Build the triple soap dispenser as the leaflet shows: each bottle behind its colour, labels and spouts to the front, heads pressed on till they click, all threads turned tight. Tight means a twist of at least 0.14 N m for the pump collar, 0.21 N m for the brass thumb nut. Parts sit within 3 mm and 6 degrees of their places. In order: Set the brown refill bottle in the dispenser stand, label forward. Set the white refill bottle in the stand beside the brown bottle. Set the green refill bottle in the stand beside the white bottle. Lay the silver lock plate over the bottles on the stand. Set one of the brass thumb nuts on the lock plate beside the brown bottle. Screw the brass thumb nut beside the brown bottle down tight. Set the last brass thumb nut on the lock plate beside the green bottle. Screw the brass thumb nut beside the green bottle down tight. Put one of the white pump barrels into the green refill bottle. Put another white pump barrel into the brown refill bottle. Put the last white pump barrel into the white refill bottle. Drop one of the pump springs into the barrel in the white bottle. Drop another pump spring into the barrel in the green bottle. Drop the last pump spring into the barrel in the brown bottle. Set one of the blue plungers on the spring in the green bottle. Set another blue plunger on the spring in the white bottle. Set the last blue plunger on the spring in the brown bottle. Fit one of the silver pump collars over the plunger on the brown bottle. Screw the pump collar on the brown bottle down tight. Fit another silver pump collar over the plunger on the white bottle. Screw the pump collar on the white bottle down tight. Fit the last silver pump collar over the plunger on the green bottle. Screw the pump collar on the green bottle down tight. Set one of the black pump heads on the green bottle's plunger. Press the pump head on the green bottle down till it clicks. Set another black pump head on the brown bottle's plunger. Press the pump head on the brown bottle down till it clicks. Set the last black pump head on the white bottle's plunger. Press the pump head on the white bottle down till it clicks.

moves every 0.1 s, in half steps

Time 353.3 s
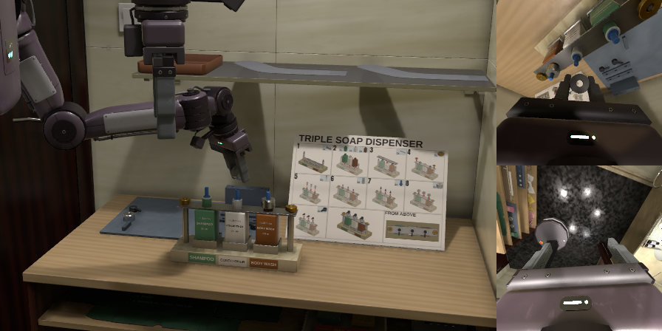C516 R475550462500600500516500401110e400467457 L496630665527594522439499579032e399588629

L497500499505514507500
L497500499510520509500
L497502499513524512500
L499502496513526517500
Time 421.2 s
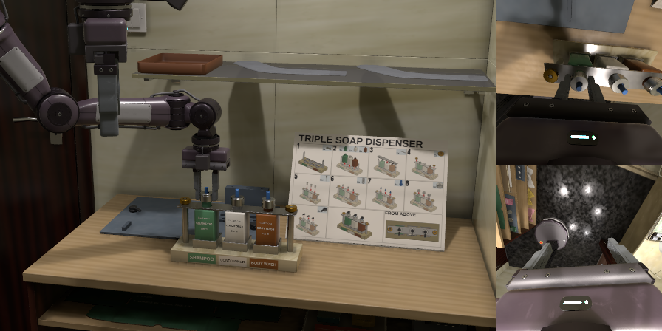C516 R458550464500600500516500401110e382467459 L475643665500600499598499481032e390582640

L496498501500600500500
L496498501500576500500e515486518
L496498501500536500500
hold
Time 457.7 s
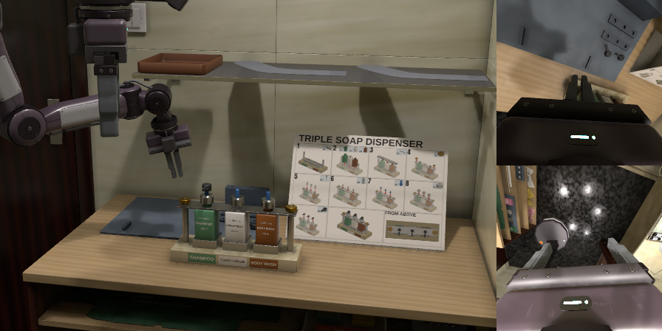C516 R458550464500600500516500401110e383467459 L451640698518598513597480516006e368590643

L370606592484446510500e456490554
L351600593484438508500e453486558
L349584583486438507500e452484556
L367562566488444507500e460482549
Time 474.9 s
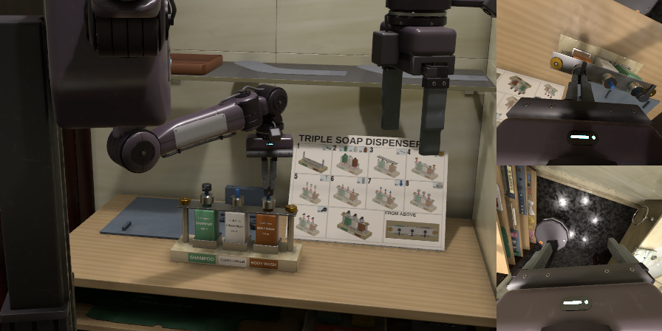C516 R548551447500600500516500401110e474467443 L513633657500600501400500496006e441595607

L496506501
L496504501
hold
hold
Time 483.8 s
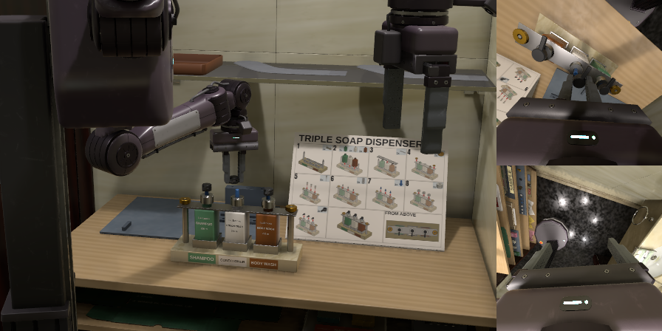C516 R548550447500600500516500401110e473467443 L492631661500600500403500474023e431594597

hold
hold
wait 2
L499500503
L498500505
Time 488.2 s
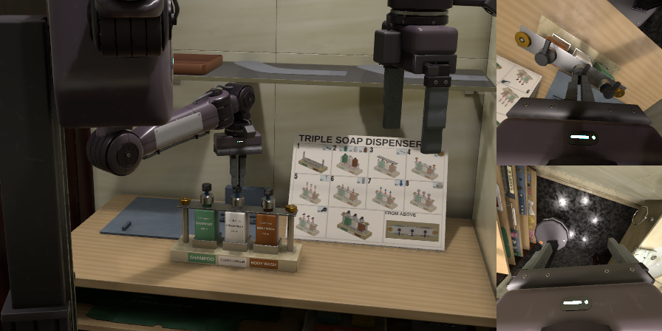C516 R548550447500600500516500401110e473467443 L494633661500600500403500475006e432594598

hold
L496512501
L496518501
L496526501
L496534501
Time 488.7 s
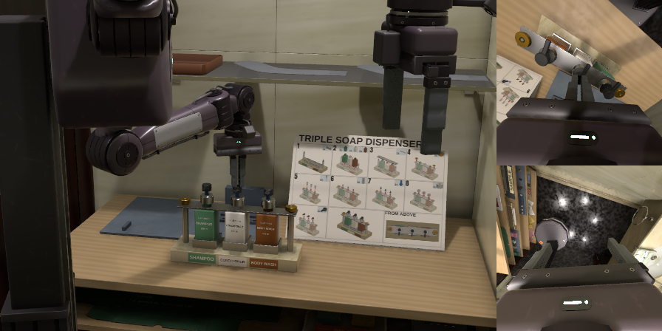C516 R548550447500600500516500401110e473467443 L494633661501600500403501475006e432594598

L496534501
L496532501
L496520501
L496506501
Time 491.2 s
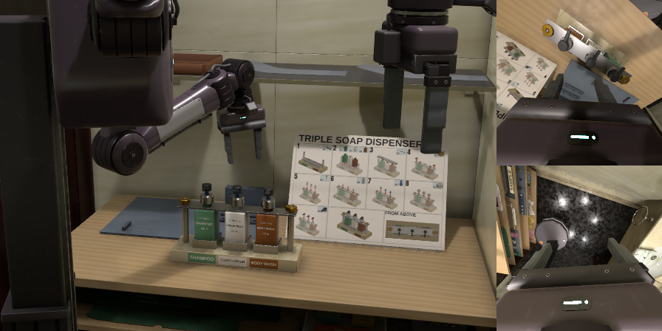C516 R548550447500600500516500401110e473467443 L499617666511599511404513476060e434594600

L534472541525500476500
L534470541525500476500
L533470539523500477500
L533470537524500478500
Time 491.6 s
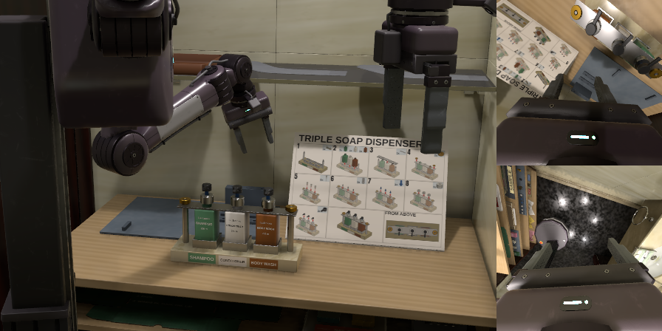C516 R548550447500600500516500401110e473467443 L507611675528592529408534480060e434594599

L529474534522500479500
L523480528517500483500
L515484518511500490500
L506492511506500493500
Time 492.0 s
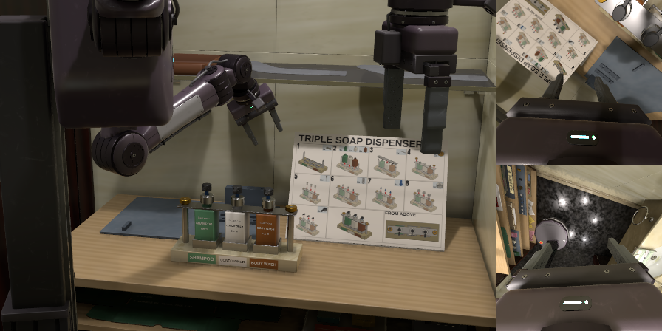C516 R548550447500600500516500401110e473467443 L513606681538583541413547486060e434594598

hold
hold
hold
hold
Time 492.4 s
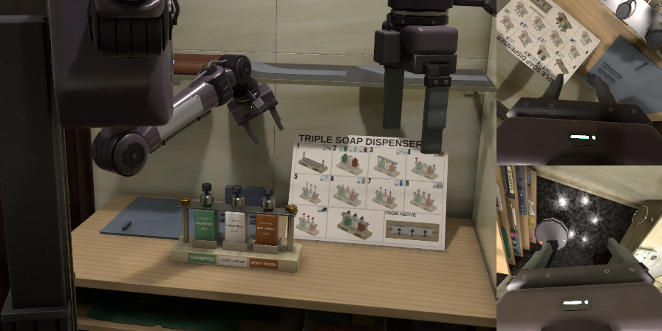C516 R548550447500600500516500401110e473467443 L514606681539582542414549486060e434594597

hold
hold
hold
hold
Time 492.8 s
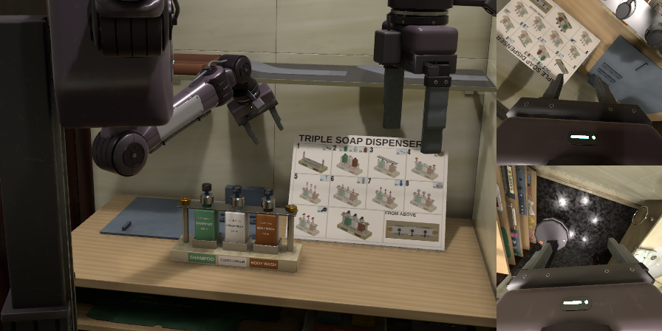C516 R548550447500600500516500401110e473467443 L514606681539582542414549486060e434594597

hold
hold
hold
hold
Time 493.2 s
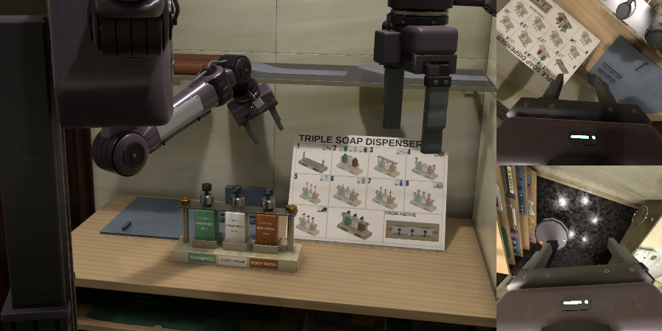C516 R548550447500600500516500401110e473467443 L514606681539582542414549486060e434594597

done
